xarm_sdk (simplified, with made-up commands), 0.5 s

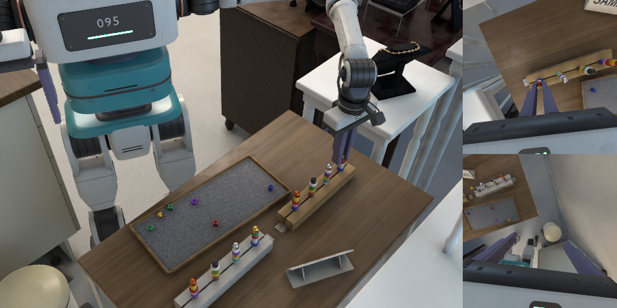R 426 -200 384, 0 0 -100, 0 -100 0, 128. L 416 487 71, 0 0 -100, 30 -95 0, 14. Camera 1153 -35 966, -66 21 -72, 30 95 0
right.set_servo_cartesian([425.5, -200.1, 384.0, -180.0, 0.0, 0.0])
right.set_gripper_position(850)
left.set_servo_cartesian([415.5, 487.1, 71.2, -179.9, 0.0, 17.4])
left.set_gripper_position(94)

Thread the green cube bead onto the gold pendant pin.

right.set_servo_cartesian([425.5, -200.1, 384.0, -180.0, 0.0, -0.1])
left.set_servo_cartesian([415.3, 486.7, 81.9, -179.9, 0.0, 17.4])
left.set_gripper_position(193)
